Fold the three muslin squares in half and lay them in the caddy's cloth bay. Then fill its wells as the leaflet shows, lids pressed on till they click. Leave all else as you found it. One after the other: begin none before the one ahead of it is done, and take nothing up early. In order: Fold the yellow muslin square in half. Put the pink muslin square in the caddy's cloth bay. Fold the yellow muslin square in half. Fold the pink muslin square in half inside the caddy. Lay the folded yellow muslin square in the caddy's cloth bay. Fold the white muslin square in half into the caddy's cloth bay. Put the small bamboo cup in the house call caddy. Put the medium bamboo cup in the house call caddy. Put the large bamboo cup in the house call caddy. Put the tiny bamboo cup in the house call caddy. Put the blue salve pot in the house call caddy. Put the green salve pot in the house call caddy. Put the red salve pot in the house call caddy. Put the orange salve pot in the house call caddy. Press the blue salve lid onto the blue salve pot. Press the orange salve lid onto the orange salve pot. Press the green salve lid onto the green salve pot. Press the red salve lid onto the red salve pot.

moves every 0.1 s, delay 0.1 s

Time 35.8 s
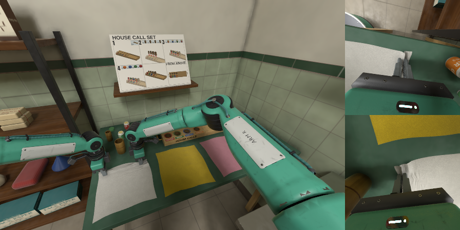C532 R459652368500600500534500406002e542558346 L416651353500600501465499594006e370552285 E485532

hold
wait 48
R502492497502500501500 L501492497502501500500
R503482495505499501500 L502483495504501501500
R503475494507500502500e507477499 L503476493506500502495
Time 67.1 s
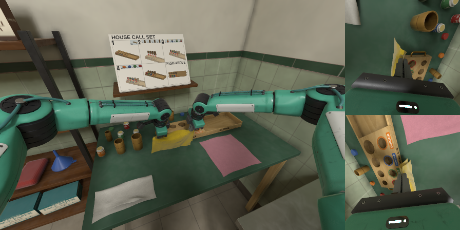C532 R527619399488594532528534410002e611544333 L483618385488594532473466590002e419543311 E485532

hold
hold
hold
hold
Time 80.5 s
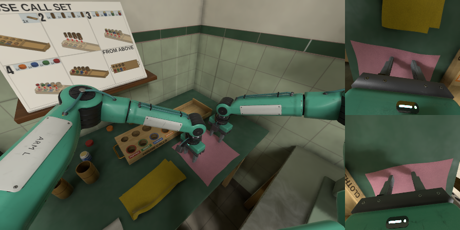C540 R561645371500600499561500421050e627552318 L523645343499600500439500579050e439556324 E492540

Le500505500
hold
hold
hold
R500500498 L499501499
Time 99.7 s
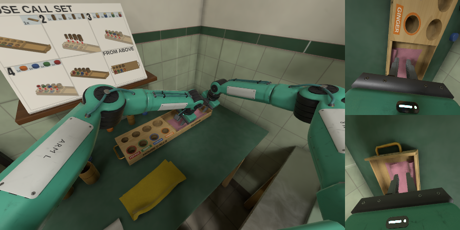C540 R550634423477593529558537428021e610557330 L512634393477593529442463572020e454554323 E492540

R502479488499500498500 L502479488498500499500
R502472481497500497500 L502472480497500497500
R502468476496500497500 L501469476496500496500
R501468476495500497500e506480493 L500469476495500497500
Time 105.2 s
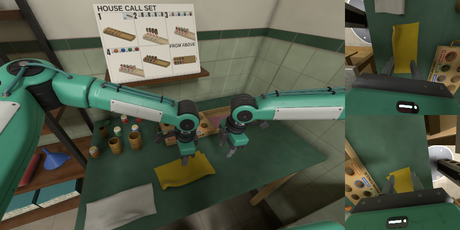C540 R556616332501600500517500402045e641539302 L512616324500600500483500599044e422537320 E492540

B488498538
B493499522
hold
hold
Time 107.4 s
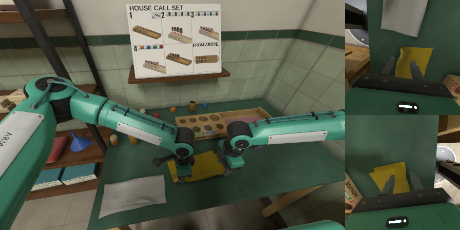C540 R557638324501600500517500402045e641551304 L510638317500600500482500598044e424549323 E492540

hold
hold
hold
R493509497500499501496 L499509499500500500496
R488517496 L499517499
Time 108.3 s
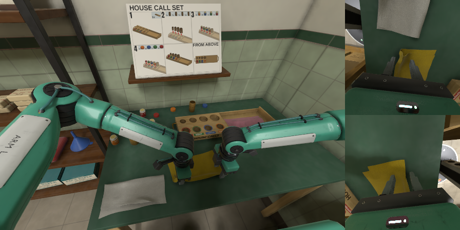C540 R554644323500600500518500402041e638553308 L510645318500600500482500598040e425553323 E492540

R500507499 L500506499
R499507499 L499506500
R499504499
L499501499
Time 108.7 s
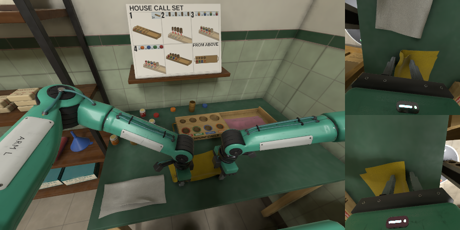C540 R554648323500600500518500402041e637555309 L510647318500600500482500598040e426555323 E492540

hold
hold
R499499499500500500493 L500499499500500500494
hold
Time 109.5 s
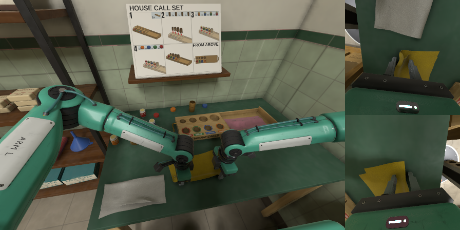C540 R554648323500600500518500402027e637555309 L510648318500600500482500598027e426555323 E492540

hold
hold
hold
hold
R499499499
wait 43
R499499499500500499493 L499500499501500500492
hold
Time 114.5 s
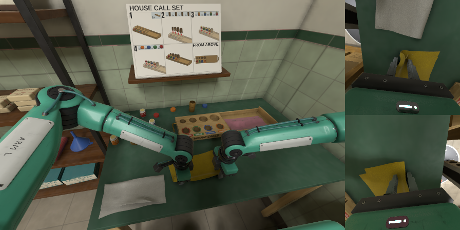C540 R554648323500600501518501402027e638555309 L510648318500600500482500598027e425555323 E492540

R499499499500500500500
hold
R500499499500500500493 L500499499500500500493
hold
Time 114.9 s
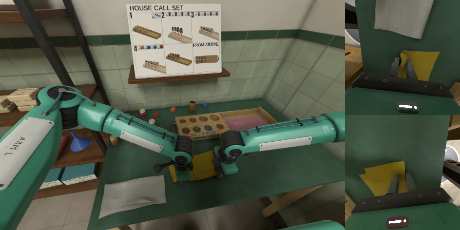C540 R554648323500600500518500402013e637555309 L510648318500600500482500598012e425555323 E492540

L499499499
R499499499
R499499499500500500495 L499499499500500500496
hold
hold
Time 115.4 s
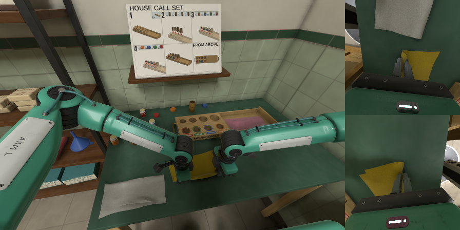C540 R554648323500600500518500402007e637555309 L510648318500600500482500598007e425555323 E492540

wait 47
R499499499500500500493 L499499499500500500495
hold
hold
hold
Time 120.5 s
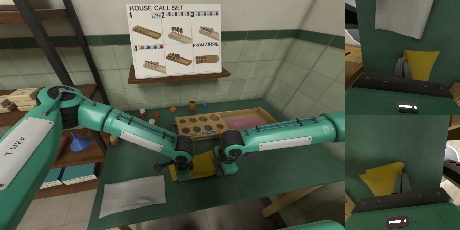C540 R554648323500600500518500402002e637555309 L510648318500600500482500598002e425555323 E492540

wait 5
R499500500
hold
hold
hold
R499495501 L499496501
R499491503 L499492503
R499489504 L499489504
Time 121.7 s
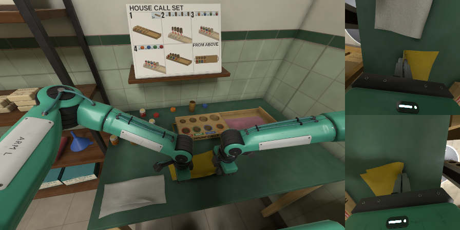C540 R554647324500600500518500402002e637555309 L510647318500600500482500598002e425555323 E492540

R498489504 L498489504e498492499
R498489504 L498489505
R498488505e499491501 L498489505
R498487507502500500500 L498487507501500500500
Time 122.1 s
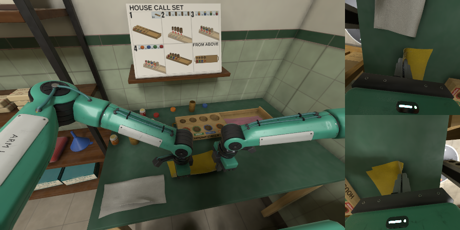C540 R553642326500600500518500402002e638553309 L509642320500600500482500598002e424552323 E492540

R497485510503500500500 L497485509503500501500
R497484511504500500500 L497484510504500501500
R497483511504500501500 L498484511504500500500
R497483511504500501500 L498484511504500500500
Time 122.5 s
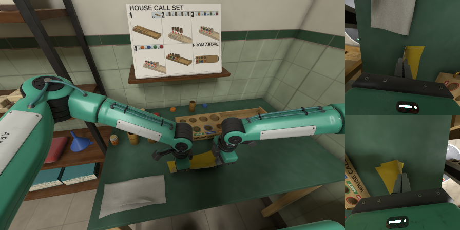C540 R552637331500600504518504402002e637550308 L509637325499600504482496598002e423548322 E492540

R497483511503500501500 L497484511504500501500
R497484511503500500500 L497484511504500501500
R498484512504500500500 L497484511503500501500
R497484512504500500500 L497483511503500500500e499487497
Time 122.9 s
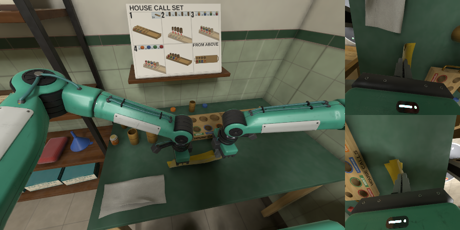C540 R552630336499600509518509402002e638547307 L508630330498600509482490598002e422543321 E492540

R497483511504500501500 L497483511504500500500e499487497
R497483511504500501500 L497484511504500501500
R498483511504500501500 L498484510504500501500
R500484510504500500500 L501484510504500500500
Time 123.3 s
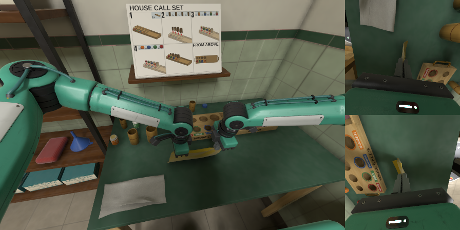C540 R551623341497599514518515403002e638545307 L507624335497599514482486597002e422538320 E492540

R504484509503500500500 L504484509503500500500
R505484508503500500500e504495494 L505484507503500501500
R506484508503500501500e503494493 L506484507503500501500
R505483508503500501500 L505484508503500500500
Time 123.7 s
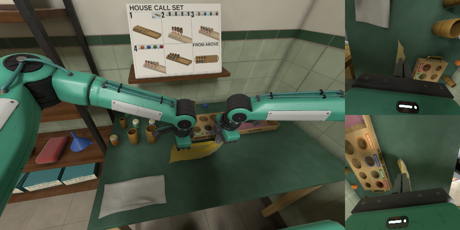C540 R552617345497598519518519403002e639543305 L509617339496598519482481597002e423534319 E492540

R505483508503500500500 L505484508503500500500
R505484508503500500500 L505484507503500500500
R505484508503500500500 L506484507503500501500
R506483507503500500500 L506484507503500501500
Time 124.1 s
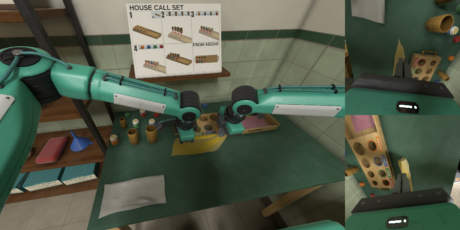C540 R555610349496597522517523404002e641541301 L511610342496597522482477596002e425531319 E492540

R505484507503500500500 L505485507503500500500e506491498
R503490504 L502490504
hold
R499499499501500500500 L499499499
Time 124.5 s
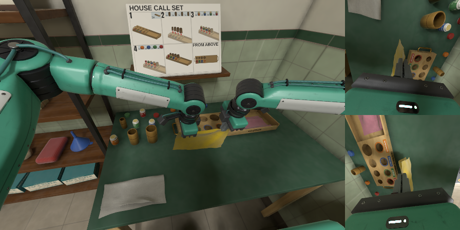C540 R557606352496597525517526405002e643541299 L513606345496597525482474595002e427527318 E492540

hold
hold
hold
hold
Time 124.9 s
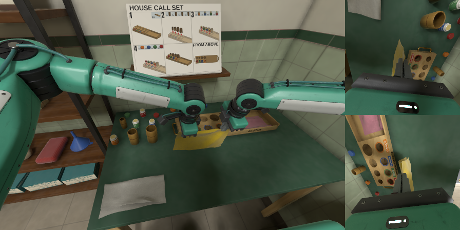C540 R557606352496596526517526405002e643541299 L513606345496597525482474595002e427527318 E492540

hold
hold
hold
hold
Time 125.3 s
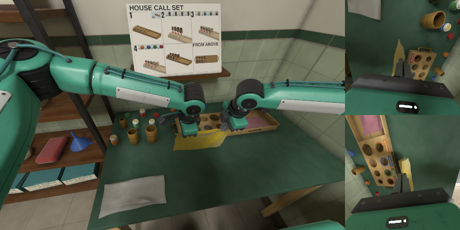C540 R557606352496596526517526405002e643541299 L513606345496597525482474595002e427527318 E492540

hold
hold
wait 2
B501500496
B505500485
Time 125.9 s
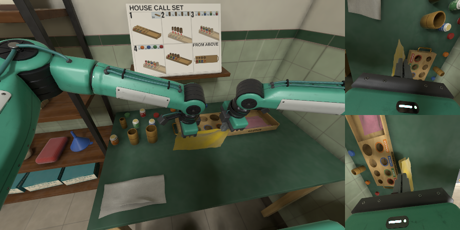C540 R557606352496596526517526405002e643541299 L513606345496597525482474595002e427527318 E492540

B510501471
B514501456
B517501444
B521500435
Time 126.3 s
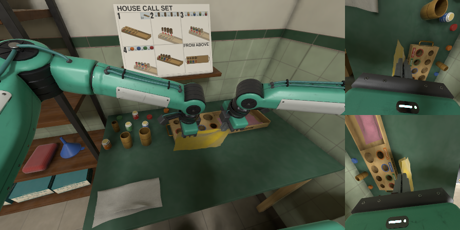C540 R557606352496596526517526405002e643541299 L513606345496597525482474595002e427528318 E492540

B523500429
B524500425
B523501426
B522501429
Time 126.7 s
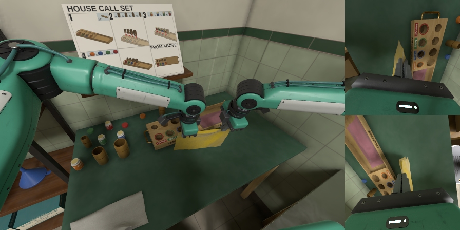C540 R557606352496596526517526405002e643541299 L513606345496597525482474595002e427527318 E492540

B519500437
B516500447
B513500460
B508501474
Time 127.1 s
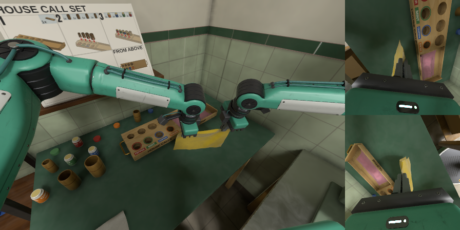C540 R557606351496596526517526405002e643541298 L513606345495597525482474595002e427527318 E492540

B504500488
hold
hold
hold
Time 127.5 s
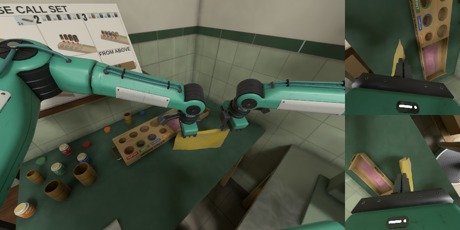C540 R557606351496596526517526405002e643541299 L513605345496597525482474595002e427527318 E492540

hold
hold
hold
hold
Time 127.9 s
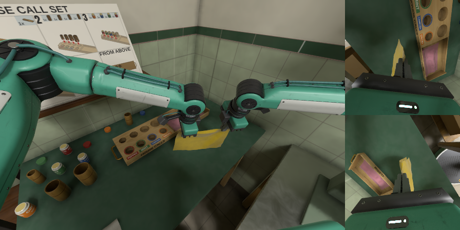C540 R557606352496596526517526405002e643541299 L513606345496597525482474595002e427527318 E492540

R498497508501498500500 L499497504501498500500
R497495518502496500500 L499495511502496500500
R496495523502495501500 L499495514502495501500
R497495522502495501500 L499495514502495501500
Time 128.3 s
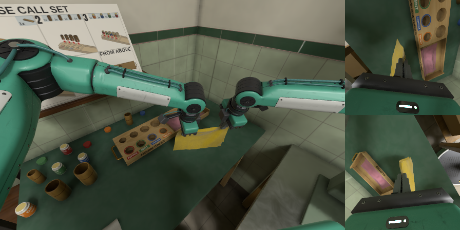C540 R556605355495596527520527406002e642541300 L513605347495596526480473594002e428527318 E492540

R498495522502495500500 L500495513502495501500
R497494521502495500500 L500495513502495500500
R496494522502494501500e491496509 L499495514502494500500
R496494522502494501500 L499495514502494500500
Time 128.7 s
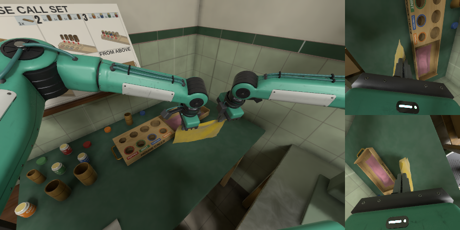C540 R555603365492596528527529408002e640540303 L513603353492596528473471592002e430527318 E492540

R497494522502495501500 L500495513502495501500
R497495522502495500500 L500495513502495501500
R497495522502495500500 L499494513502495501500e509498500
R496495522502495501500 L499494513502495500500
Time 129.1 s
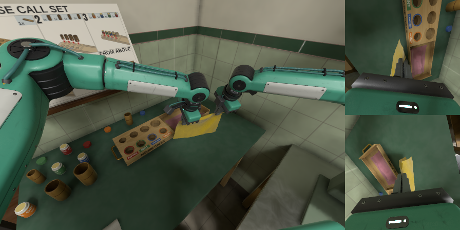C540 R554601375489595529534532411002e637539306 L513601360488595529466468589002e433527318 E492540

R496495522502495501500 L500495513502495500500
R497495522502495500500 L499496513502495501500
R496495522502495501500 L499496515502495501500
R495496522503496501500 L498496516503495501500
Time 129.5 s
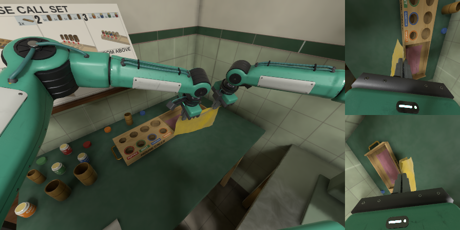C540 R553600385486594530540534415002e634539310 L513600366485594531460466585002e436527318 E492540

R495497522503496501500e489498510 L498497516503496501500
R495496522503496501500 L498497516503496501500
R495496522502496501500 L498497516502496501500
R495496522502495501500 L498497516502495501500e513503501
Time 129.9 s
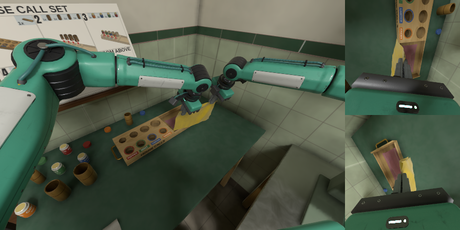C540 R551599394482593532545537419002e630539313 L513599373482593533455462581002e439527319 E492540

R495497522503495501500 L499497517502495501500e514503501
R495497522503496501500 L498496517503496501500e513503501
R494496522503496501500 L498497516503496501500
R494496522502496502500 L498497516503496501500
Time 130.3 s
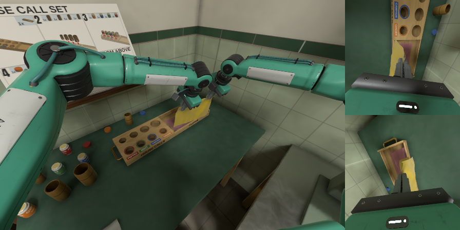C540 R549598404478592534549540423002e625540318 L512598380478592534451460577002e444528319 E492540

R494497522503496502500 L498497517502496501500
R495497522503496501500 L498497516502496501500
R493498520502497501500 L495497516502497501500
R490498518502498501500 L492498516503498502500
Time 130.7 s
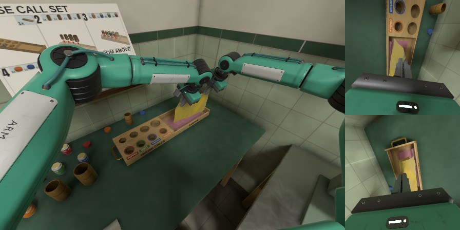C540 R547597414474590535553544427002e620542322 L512597388474590535447457573002e448530319 E492540

R488498517503499501500e483503512 L490499516
R489498517503499501500e483502511 L490499515502499501500
R490498517502499502500e483504511 L490499515502499501500
R489499517502499502500 L490499515503498502500
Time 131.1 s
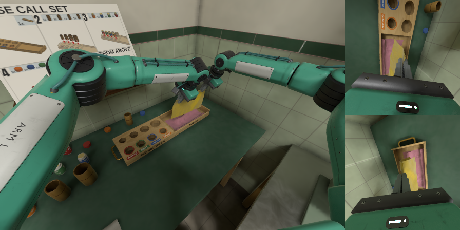C540 R543597422472588537554547430002e614543326 L508597395472589537446454570002e450533319 E492540

R489499517503499501500 L491499516
R489499517503499501500 L490499516502499501500
R489498517502499501500 L490499515503499501500
R489499517502499501500 L490499515503499502500e511506500
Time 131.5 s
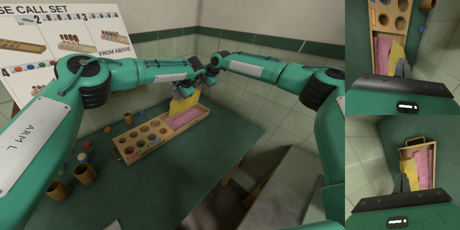C540 R539597430469587539554550432002e608545330 L504597402469587538446451568002e452535320 E492540

R490499517502499501500 L491499515502499502500
R490498516502499502500 L491498515502499501500
R490500512502499501500 L491500512
R491502509 L491502509
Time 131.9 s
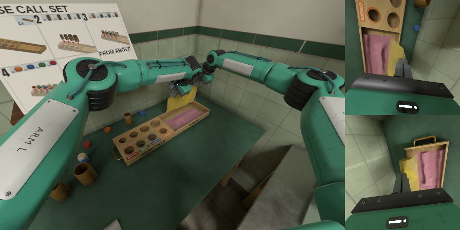C540 R535597437466585540554552434002e600548334 L501597409466585540446447566002e455537320 E492540

R492502507 L492503507
R493502506 L492503506
R493503507 L493502506
R493503507e481504506 L493503506
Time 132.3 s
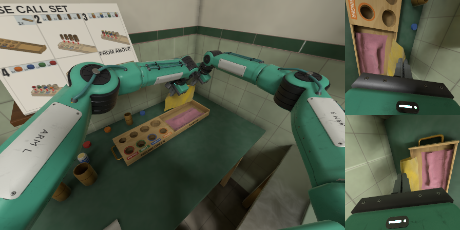C540 R531598441466585541554553435002e595550336 L498598413466585541446447565002e455540320 E492540

R493504504 L494504505
R496504502 L495505502
R497505501 L497505500
R498505501 L498506500
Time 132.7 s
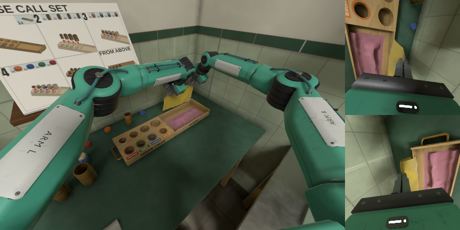C540 R529601444466585541554553435002e590551337 L495600416466585541446447565002e456542321 E492540

R497505500 L497506501
R498505500 L497506501
R498503500
hold
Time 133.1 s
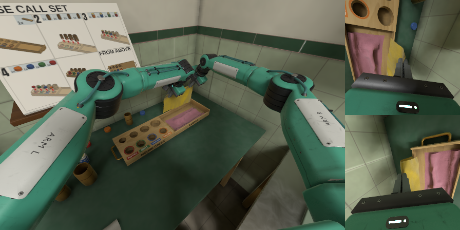C540 R529603445466585541554553435002e588552338 L495603417466585541446447565002e456544321 E492540

hold
hold
L498499498
hold
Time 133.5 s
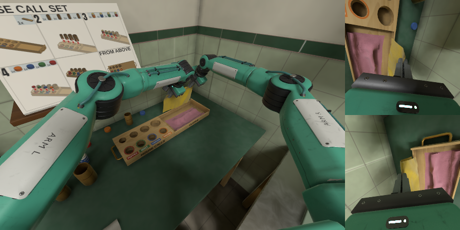C540 R528604445466585541554553435002e588553338 L495604417466585541446447565002e456545321 E492540

hold
R499498497
hold
hold
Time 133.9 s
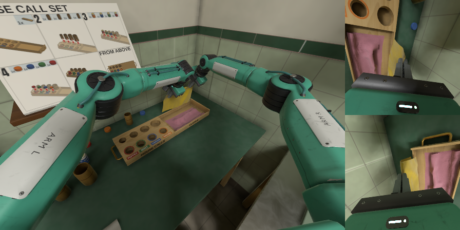C540 R528604445466585541554553435002e588553338 L495604417466585541446447565002e456545321 E492540

hold
hold
hold
hold
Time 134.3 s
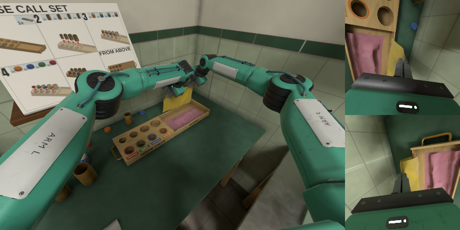C540 R528604445466585541554553435002e588553338 L495604417466585541446447565002e456545321 E492540

hold
hold
hold
hold
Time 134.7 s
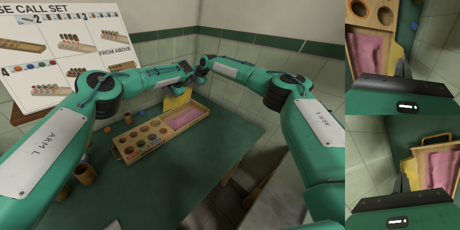C540 R528604445466585541554553435002e588553338 L495604417466585541446447565002e456545321 E492540

hold
hold
hold
hold
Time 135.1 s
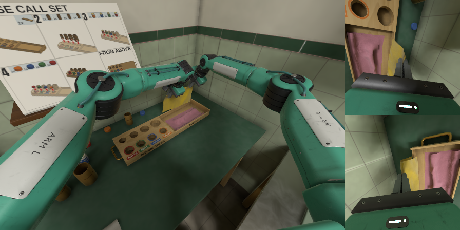C540 R528604445466585541554553435002e588553338 L495604417466585541446447565002e456545321 E492540

hold
hold
R500502498 L499502499
R500506498 L498506499
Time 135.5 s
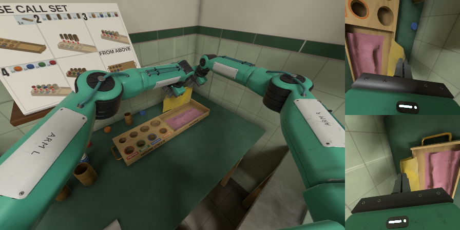C540 R528604445466585541554553435002e588553338 L495604417466585541446447565002e456545321 E492540

R499508498 L498508499
R499507499 L497507500
R499506498 L498507500
R500507497 L499508498
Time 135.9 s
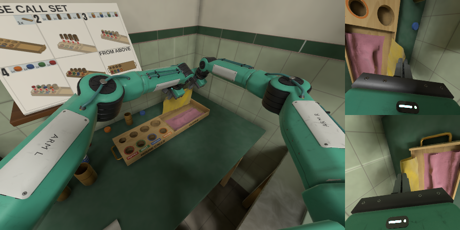C540 R529607445466585541554553435002e589555338 L494607417466585541446447565002e456547321 E492540

R503509493 L502509493
R507510489499500500500 L506510489
R509510486499500499500e511502497 L508510487499500499500e505503500
R509510486e511502497 L509510486
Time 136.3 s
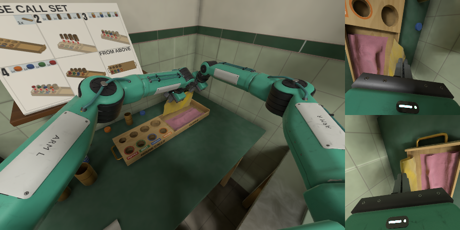C540 R531612442466585540554552434002e592556337 L496612415466585541446447565002e455548322 E492540

R509510487499500499500e509502497 L508510486498500498500
R508511488497500498500 L507511487497500498500
R508511488497499498500 L507512488497499498500
R507512487497499498500 L508512488498500498500
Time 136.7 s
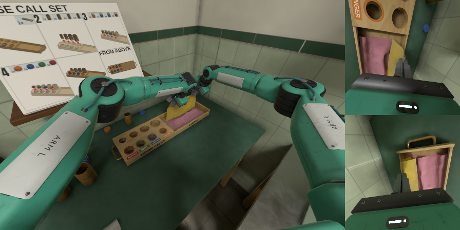C540 R534617438468587538555550433002e597556336 L500617410468587538445451567002e455548322 E492540

R509511488498500498500 L508511487498500498500
R508511488498500497500 L508511487497500498500
R507511488497500497500 L507511488497500497500
R507512489496500497500 L507512489497500497500
